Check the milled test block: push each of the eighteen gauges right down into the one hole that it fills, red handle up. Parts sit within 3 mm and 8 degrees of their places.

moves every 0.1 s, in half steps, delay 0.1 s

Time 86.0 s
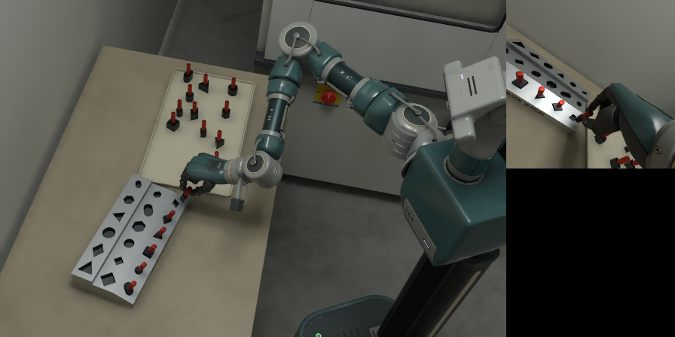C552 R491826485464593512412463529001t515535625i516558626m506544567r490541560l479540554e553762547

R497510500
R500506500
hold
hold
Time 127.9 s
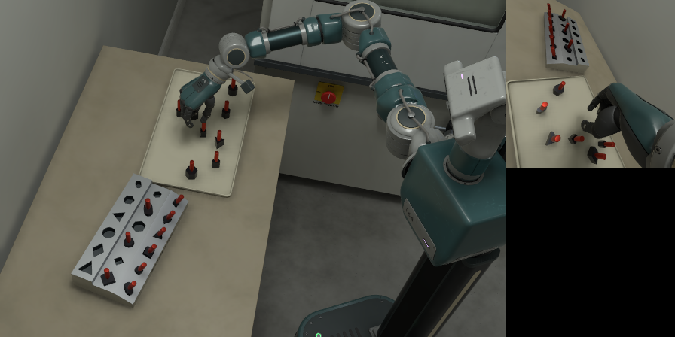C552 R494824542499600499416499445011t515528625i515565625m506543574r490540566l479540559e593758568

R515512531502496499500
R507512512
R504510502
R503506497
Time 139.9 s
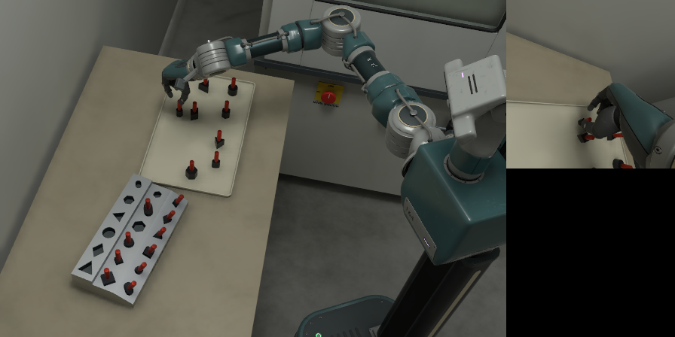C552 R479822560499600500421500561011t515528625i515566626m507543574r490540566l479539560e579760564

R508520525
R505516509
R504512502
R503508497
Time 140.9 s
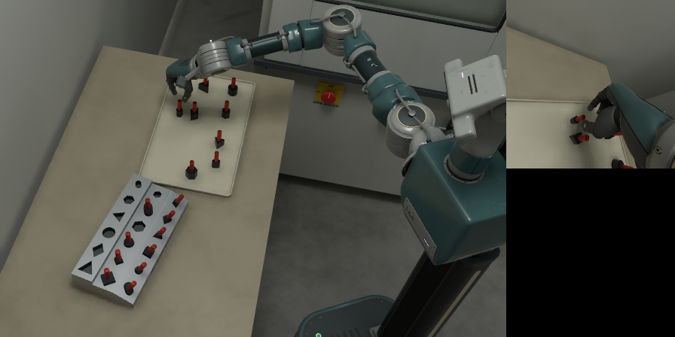C552 R480828567500600500423500564011t515528625i515566626m507543574r490540566l479539560e580760564

R503522500
R503532500
R503536497
R503530497
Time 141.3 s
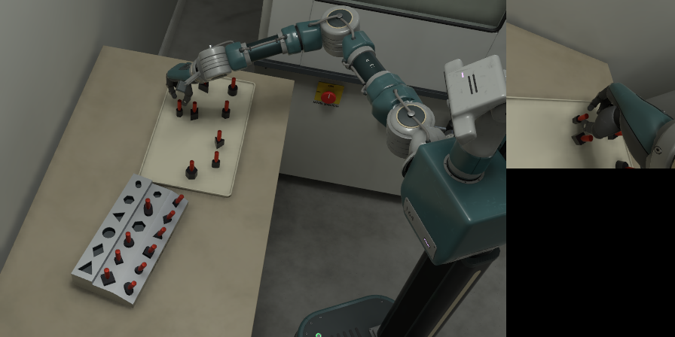C552 R480834567499600500423499564011t515528625i515566626m507543574r490540566l479539560e579760564

R503520500
hold
hold
R503498497
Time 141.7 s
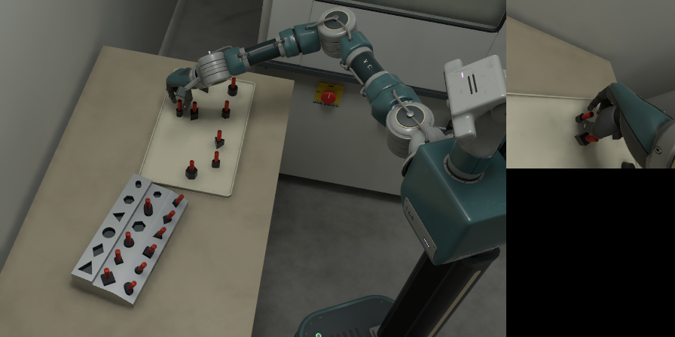C552 R480837567499600500423499564011t515528625i515566626m507543574r490540566l479539560e578761563

hold
Rt500504500i500496500
Rt500506500i500494500
Ri500494500
Rt500506500i501494500
Rt500505500i501494500
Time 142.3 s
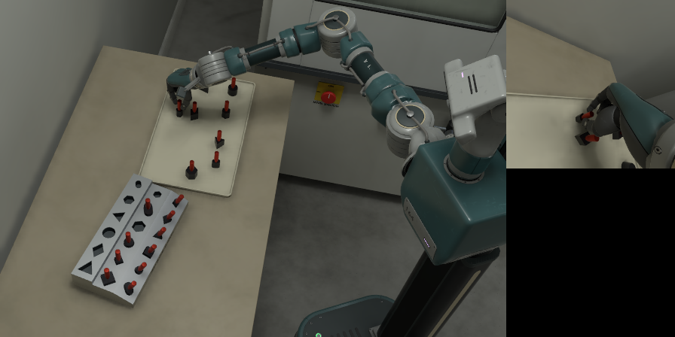C552 R480838567499600500423499564004t515533625i515561626m507543574r490540566l479539560e578761563

Rt500501500
Rt501505498i501494498r500501499l500500499
Rt501506497m500500497r500500497l500500498
R502498499t501510498i501493498l500500497
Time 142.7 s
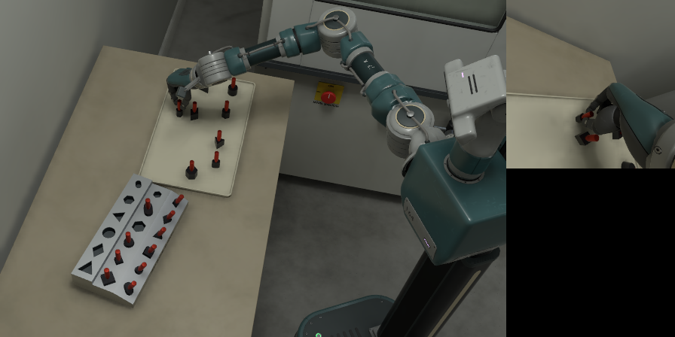C552 R480837567499600500423499564002t515534625i516557626m507543574r490540566l479539559e578761563

R503492497m500500497r500500497
R503484497t500508499i501492498m500500497r500500497l500501498
R503476497
R502470493
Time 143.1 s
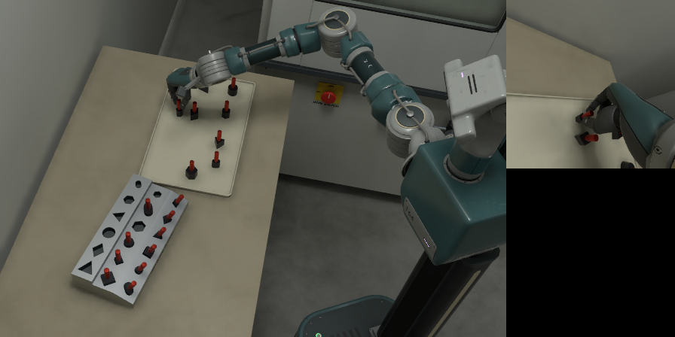C552 R480836567499600500423499564000t515536625i516558627m507543570r491540562l479539556e578761563

R501468476m500500498r499501499l500501498
R499470454502498499500
R494474430500494500500
R492478411500492500500
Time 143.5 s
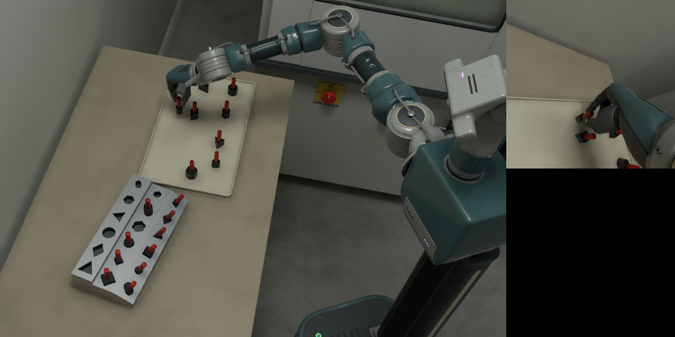C552 R480831563499600500423499564000t515536625i516558626m507544568r490541560l478540554e579760564

R491480398500488500500
R489480390500484500500
R490482387500484500500
R488484385500484500500
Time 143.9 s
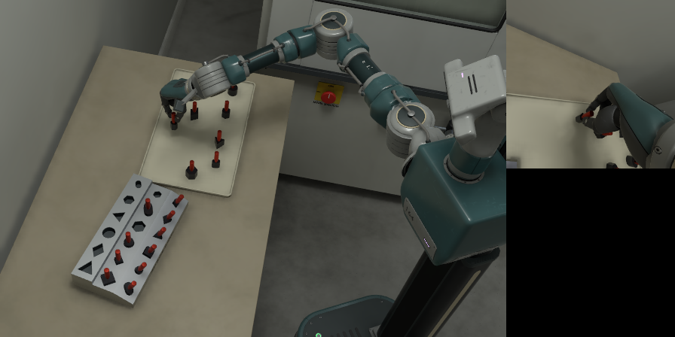C552 R477827543499600500418499557000t515536625i516558626m507544567r490541560l478541554e574761561

R490488384499482498500
R490488384499482498500
R490488387500482500500e446492466
R491488388500484500500e445488462
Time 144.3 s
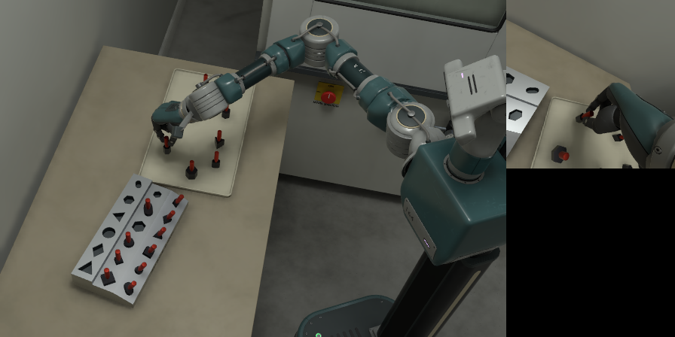C552 R475824520499600500412499547000t515536625i516558626m507544567r490541560l478541554e565764556

R491488398500488500500e450494461
R493494410500492500500e453502461
R494496427
R497498446
